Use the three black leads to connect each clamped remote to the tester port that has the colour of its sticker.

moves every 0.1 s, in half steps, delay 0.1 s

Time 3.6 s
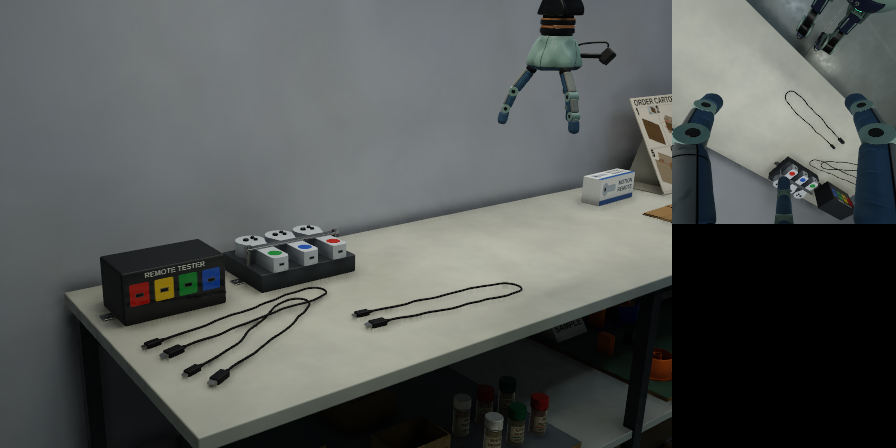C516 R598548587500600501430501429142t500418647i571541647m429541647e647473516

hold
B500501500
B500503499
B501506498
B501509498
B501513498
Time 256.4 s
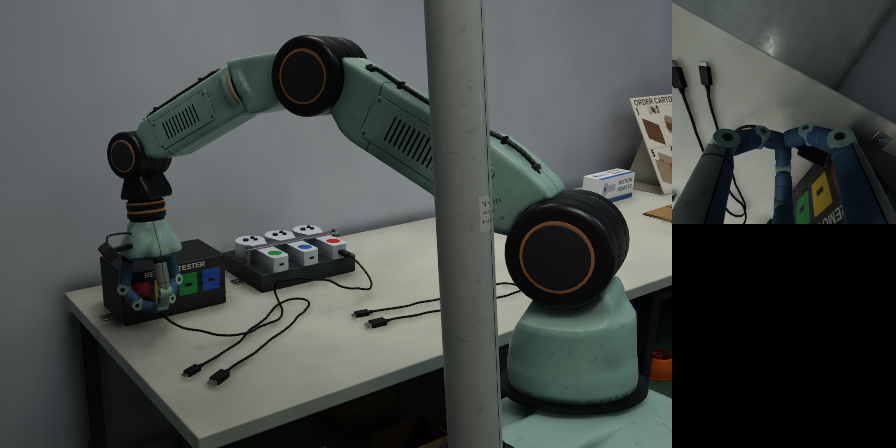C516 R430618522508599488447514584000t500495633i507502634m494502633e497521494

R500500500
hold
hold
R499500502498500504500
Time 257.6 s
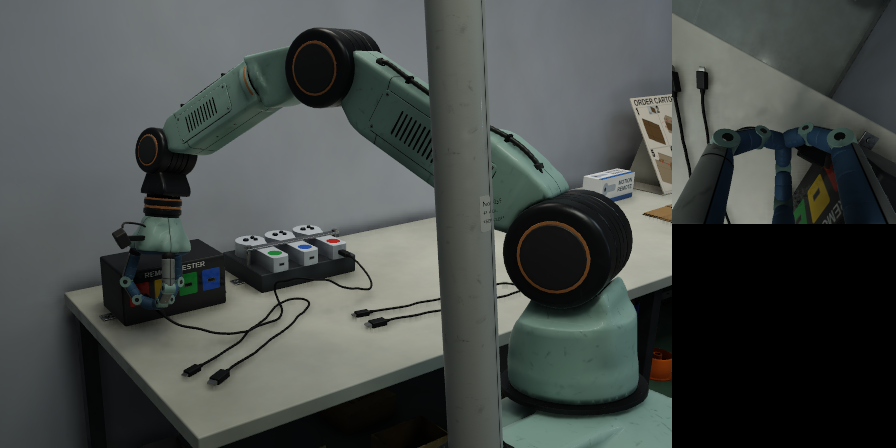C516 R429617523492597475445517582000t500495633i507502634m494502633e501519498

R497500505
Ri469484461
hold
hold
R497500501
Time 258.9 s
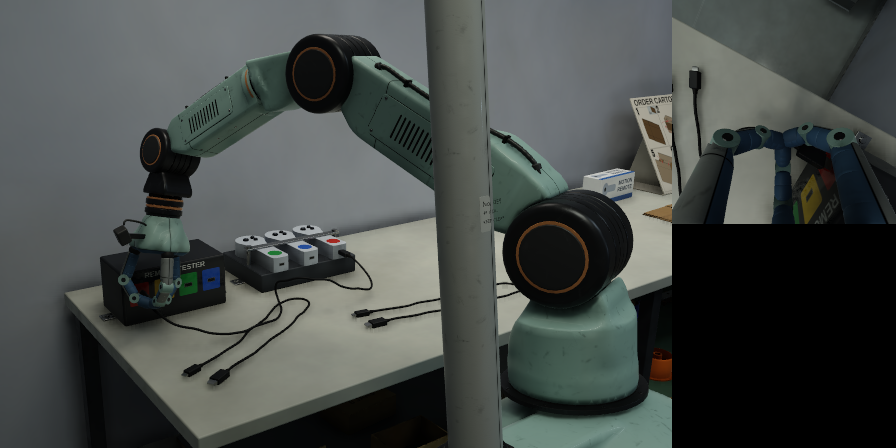C516 R427618525489596473444517581000t500494633i507502634m494502633e501521500

hold
R497498505
hold
hold
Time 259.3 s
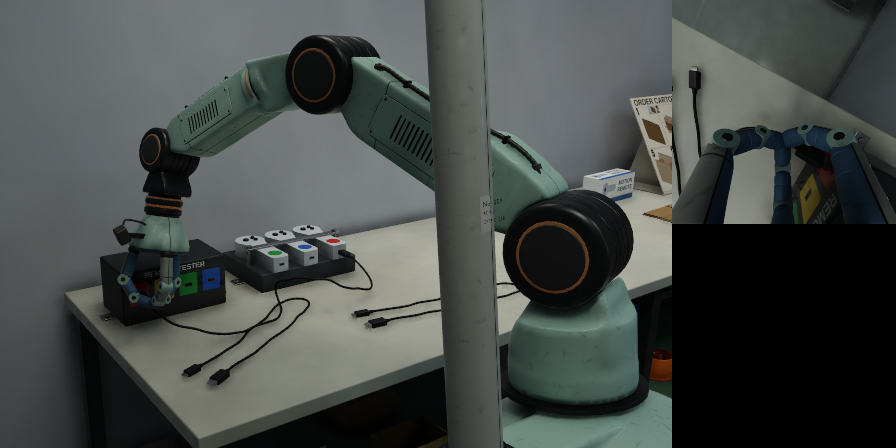C516 R427617525489596473444517581000t500494633i507501633m494502633e501521500

hold
hold
R498500504495498506500
R500500504491498513500
R499500506487498521500
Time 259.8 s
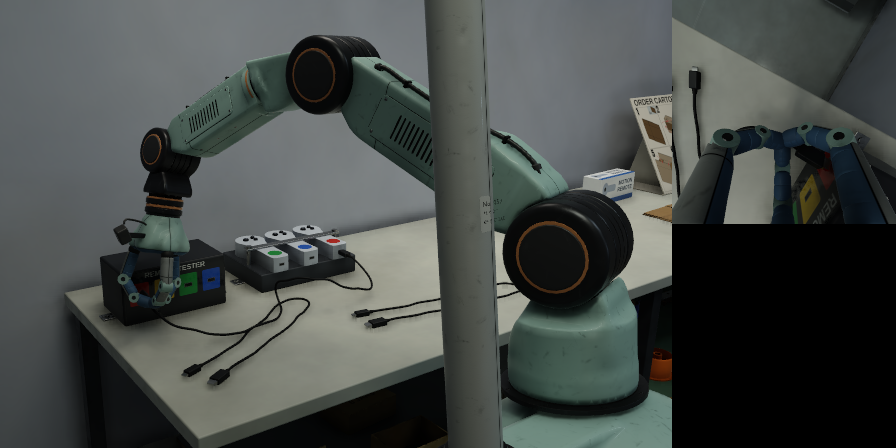C516 R427618525488595471443517581000t500494633i507501633m494502633e501521501

R499498506483496525500
R501498507482496527500
R501500507481496529500
R499500506481496529500
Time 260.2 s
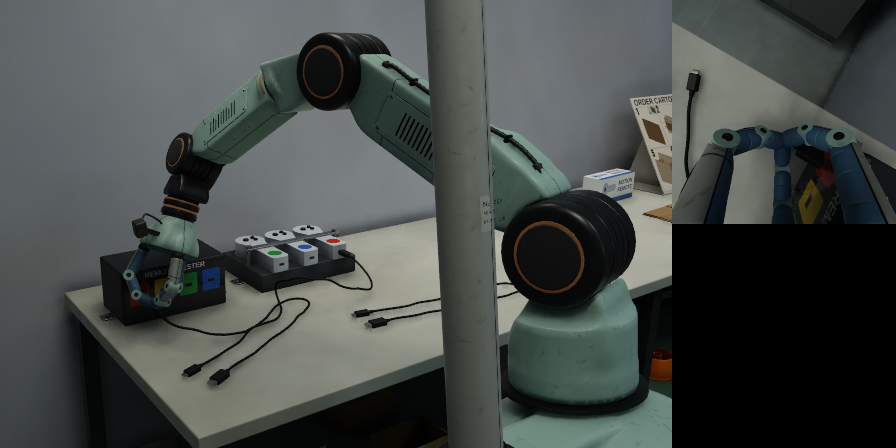C516 R427618525474588460438517577000t500494633i507501633m494501633e505520505

R499500506482498527500
R499500506484498523500
R499500506487498518500
hold
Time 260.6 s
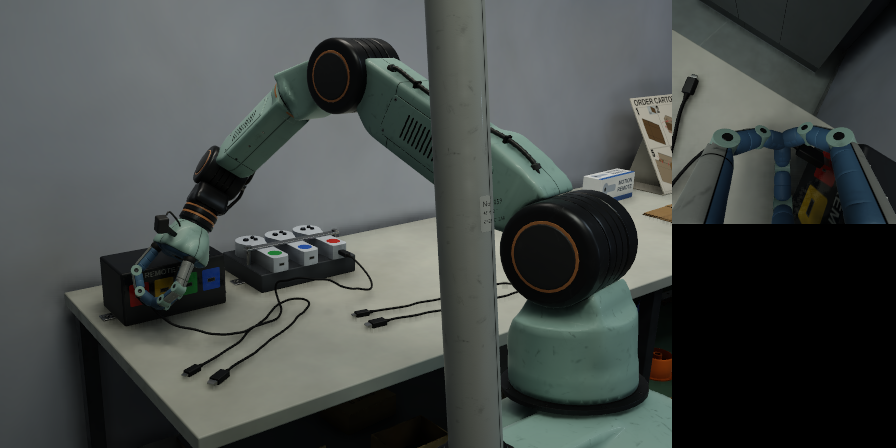C516 R427617525460576449434515573000t500494633i507501633m494501633e508523510

R498498504498500504500
hold
hold
hold
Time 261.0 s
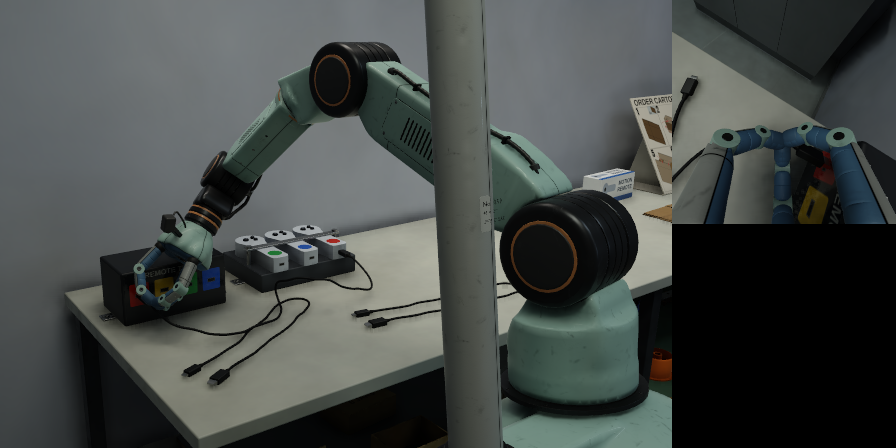C516 R427617525457573446433514573000t500494633i507501633m494501633e508524511

R500500500
R503500495
R505500489
R510500485
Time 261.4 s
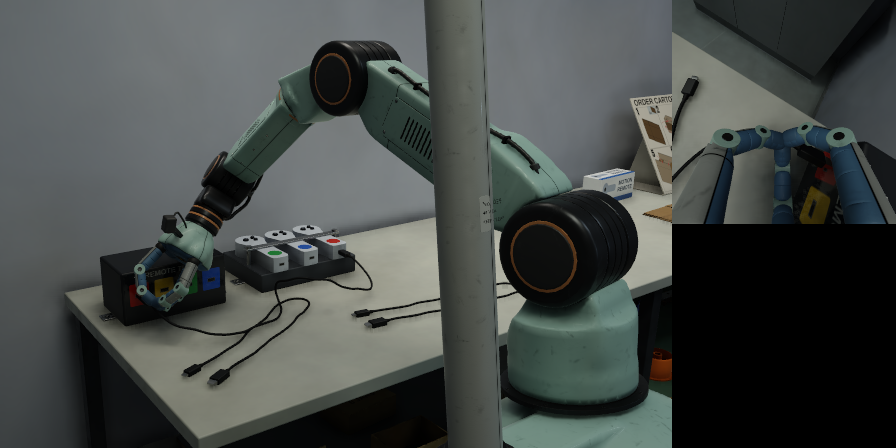C516 R428617525457573446433514573000t500495633i507501633m494502633e509523511

R510500480501494498500
R505500480505486494500
R504502479513480488500
R507502477519476485500
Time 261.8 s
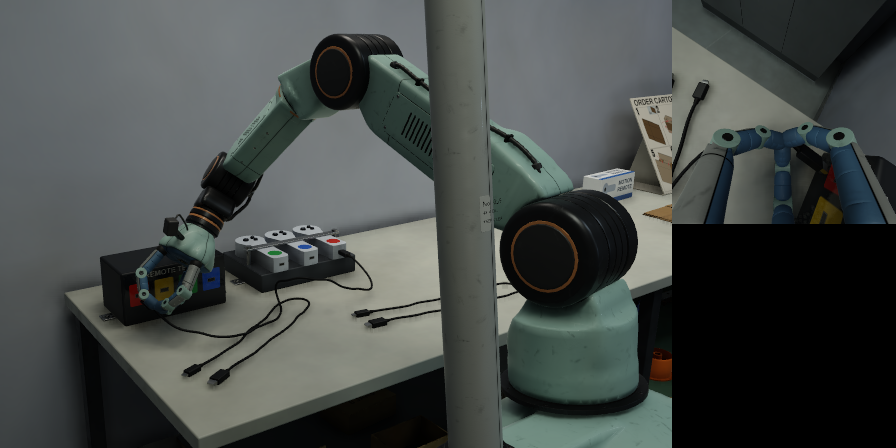C516 R430617521461574446429514569000t500495633i507502633m494502633e508521509

R510500476524472483500
R510500476530470481500
R511502479531470482500
R512504481532470485500
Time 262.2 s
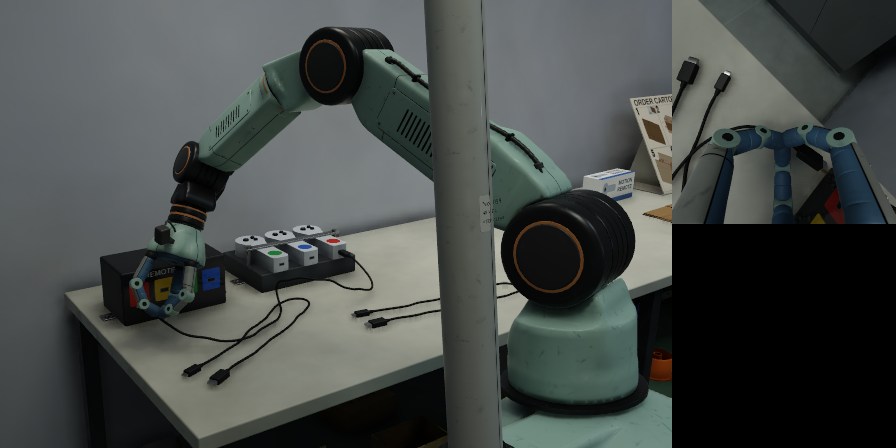C516 R432618516481587454418512556000t500495633i507502633m494502633e505518503

R513504482531468487500
R513504482530466490500
R514506485530464493500
R517508488530464495500
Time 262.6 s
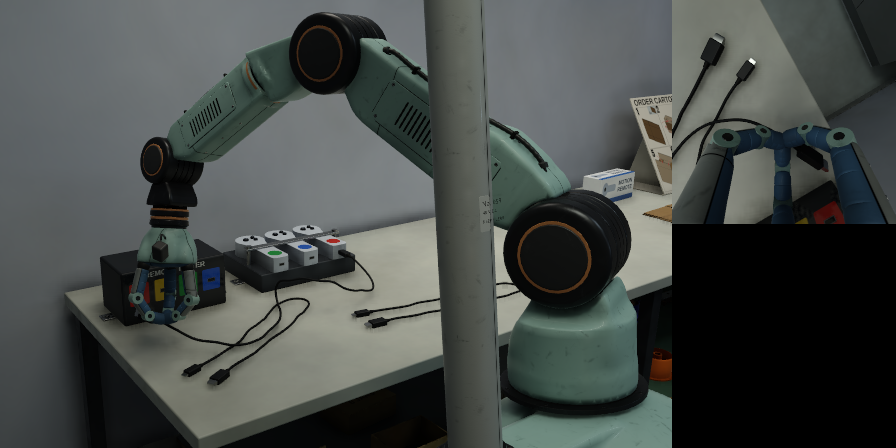C516 R435619513498596473408509537000t500495633i507502633m494502633e502514495

R519510489529464497500
R520514492525462499500
R520518497518458500500
R521522502509458500500
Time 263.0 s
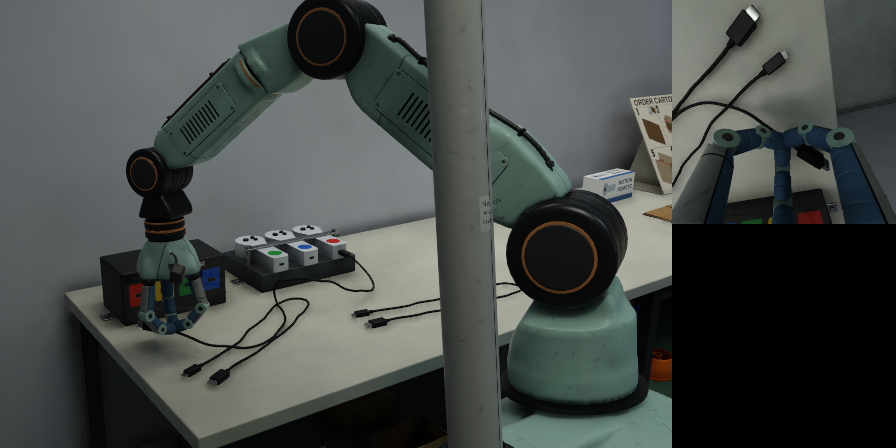C516 R440622511505600495401505511000t500495633i507502633m494502633e502508488

R521522506502460501500
R519522507500462500500
R514520507500470500500
R509516505500480500500
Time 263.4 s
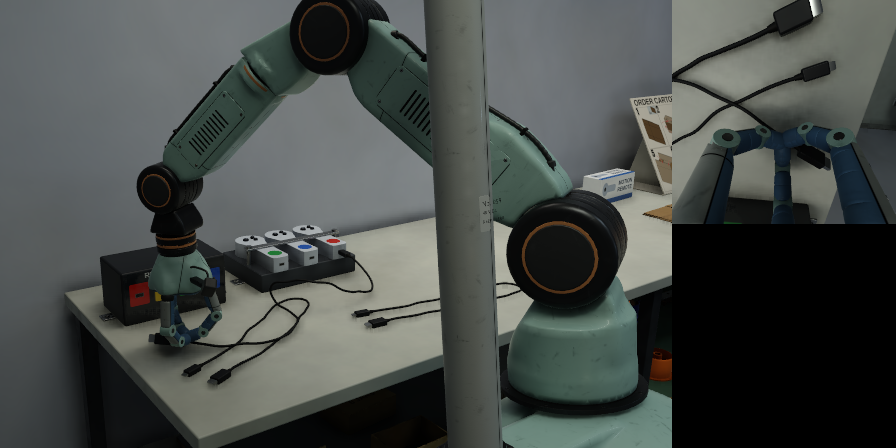C516 R444627512505600501402505480000t500495633i507502633m494502633e503508488

R505508503
hold
hold
hold
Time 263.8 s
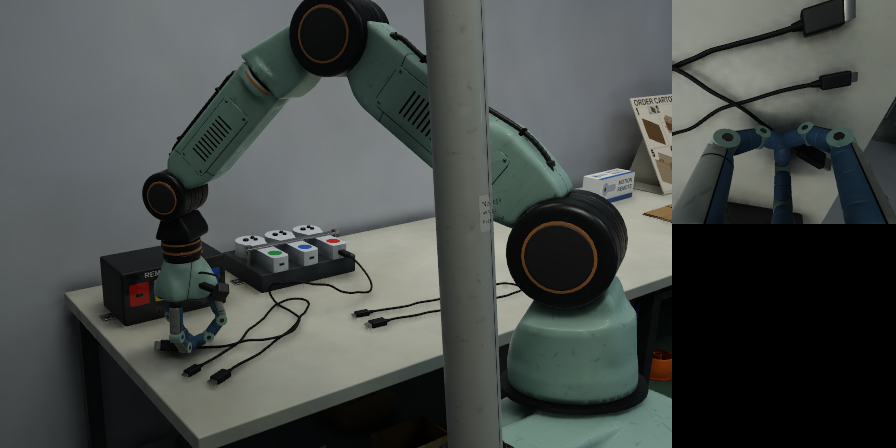C516 R445629513505600501404505471000t500495633i507502633m494502633e503508488

hold
R499502502
R498504504496500498500
R499504506490500497500
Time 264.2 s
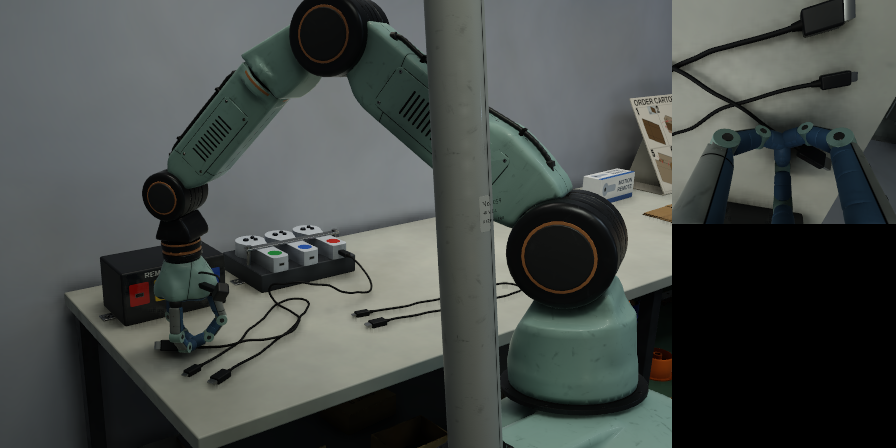C516 R445629513505600501404505471000t500495633i507502633m494502633e503508489

R496502507485500495500
R495502509481498493500
R495500509479498494500
R498500508480500495500
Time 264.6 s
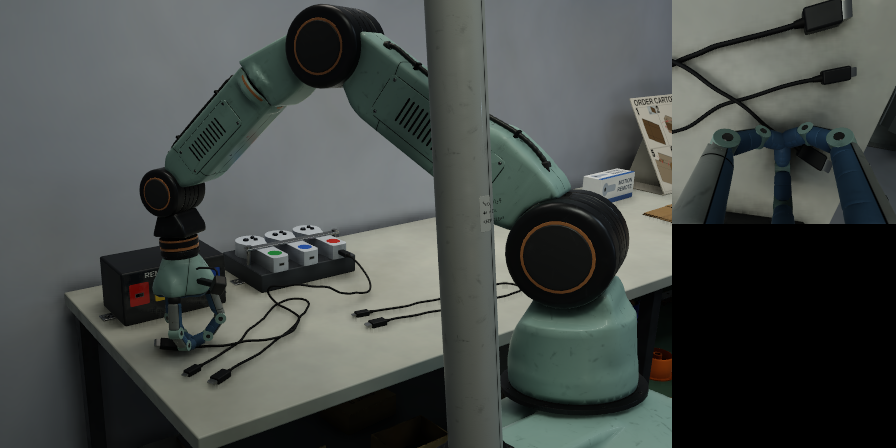C516 R445629514509599491405506470000t500495633i507502633m494502633e501513492

R497500505487500495500
R498500504492500498500
hold
hold
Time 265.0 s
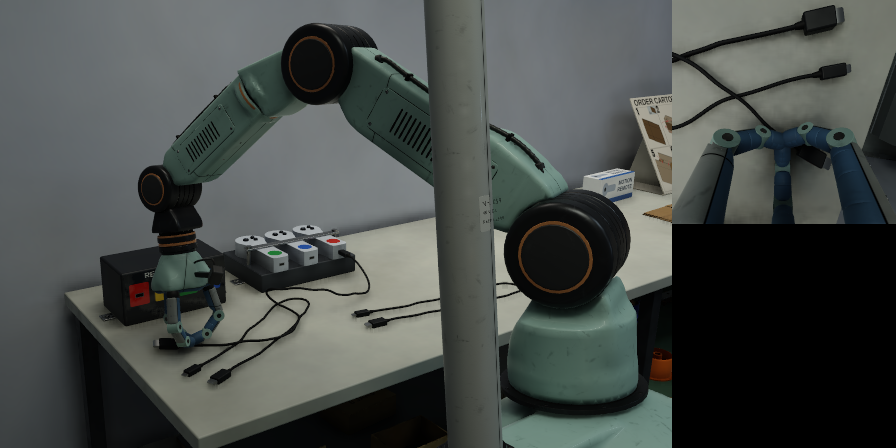C516 R444629515512597480405506469000t500495633i507502633m494502633e500518496

hold
hold
hold
R496500498502508501500
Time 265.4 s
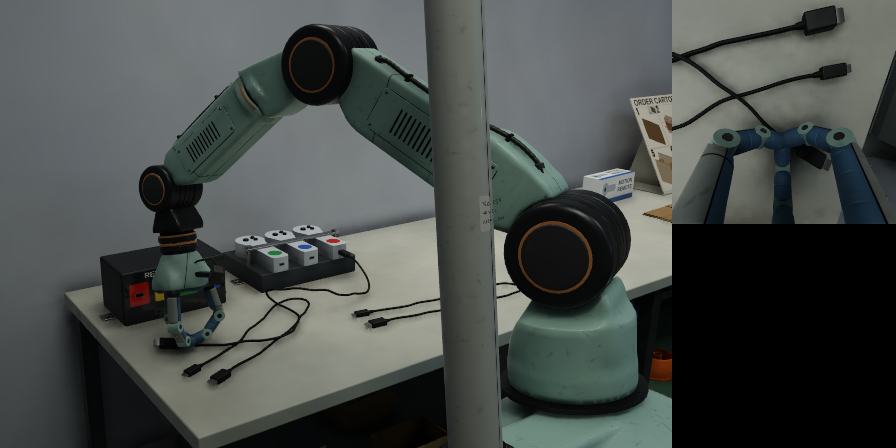C516 R444629515512597480405506469000t500495633i507502633m494502633e500518496

R494500499503516499500
R490500497503522499500
R489500495504528500500
R488500494508534502500
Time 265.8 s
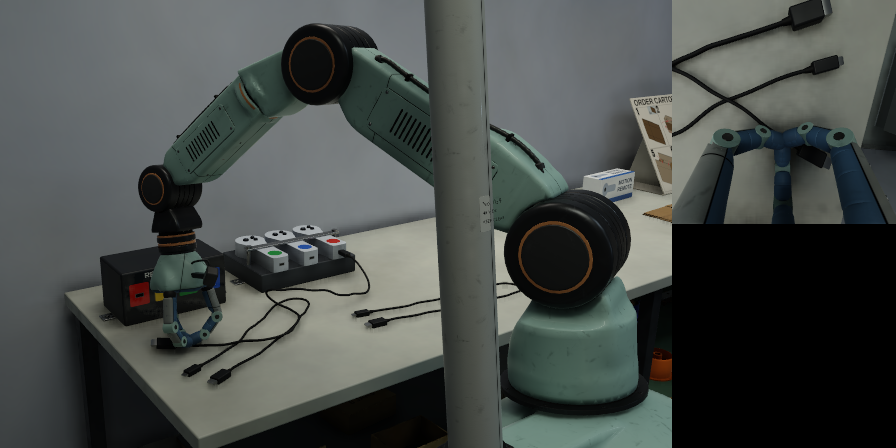C516 R443629515510597480402506480000t500495633i507502633m494502633e500518495

R487500495511538501500
R486500497511538501500
R486500497511540501500
R487498498510540498500
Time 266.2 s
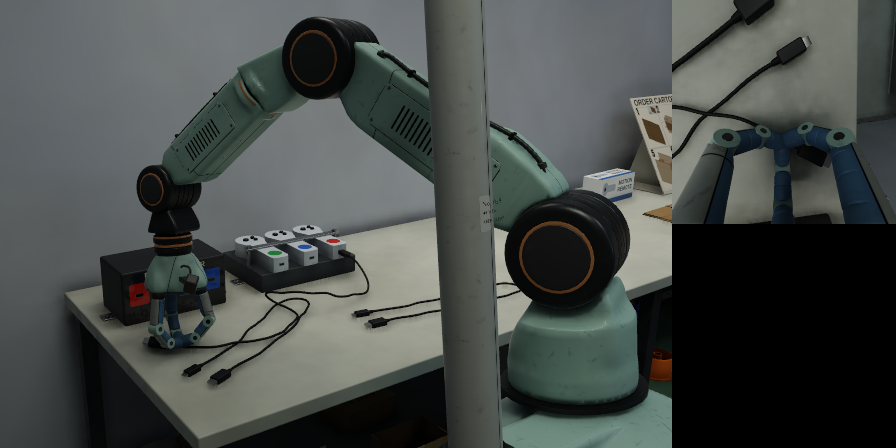C516 R440629514505599485400506508000t500495633i507502633m494502633e500515494

R488498501508540497500
R489500504507540499500
R489500504505540498500
R489500504503540499500
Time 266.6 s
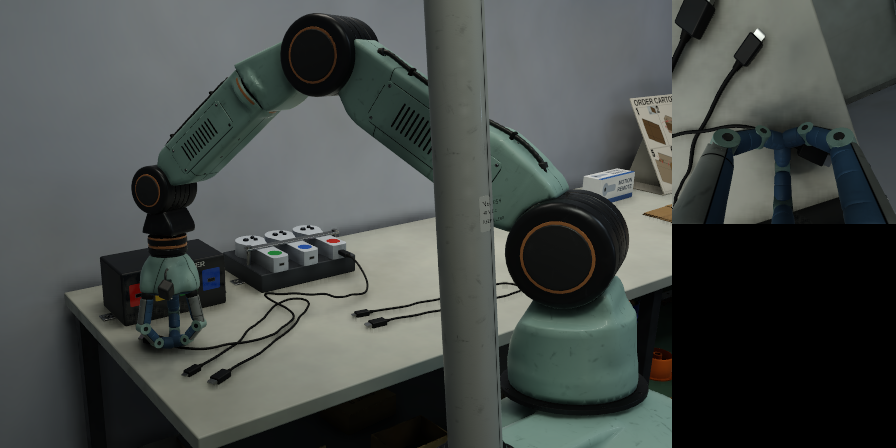C516 R437629514502600490408505538000t500495633i507502633m494502633e500514492

R490502506503540499500
R488500510502540501500
R487500513500540500500
R488500514500536500500
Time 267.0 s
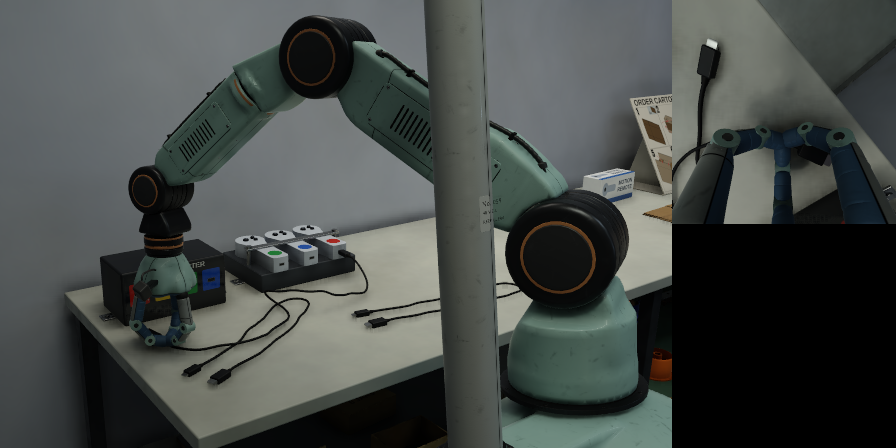C516 R435629516500600492424505564000t500495633i507502633m494502633e499515492

R488502514500532500500
R489502512500524500500
R492500512500518500500
hold
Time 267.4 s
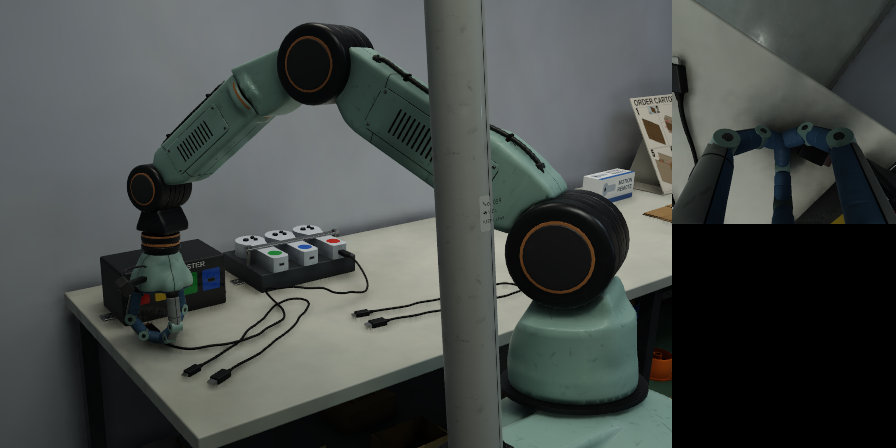C516 R432629519498600492441505581000t500495633i507502633m494502633e498518493

R499500502
hold
hold
R501502503494500499500
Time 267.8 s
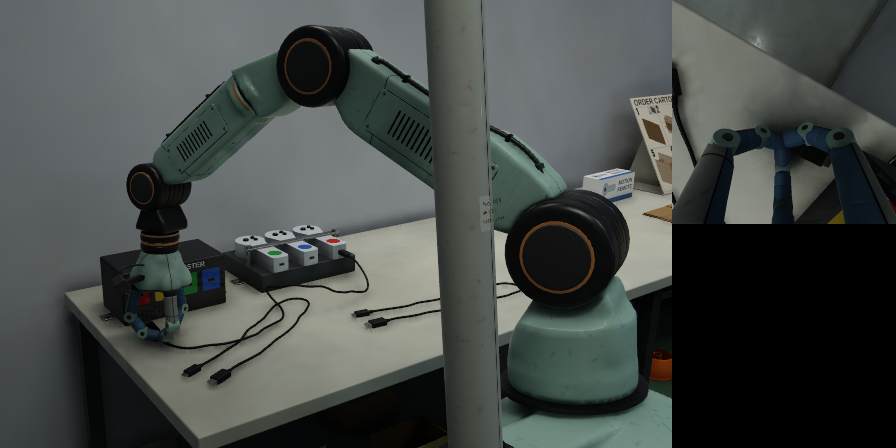C516 R432629520498600492445505583000t500495633i507502633m494502633e498518494

R501502503488500496500
R503502504487500498500
R504502504487502503500
R506502505491500504500
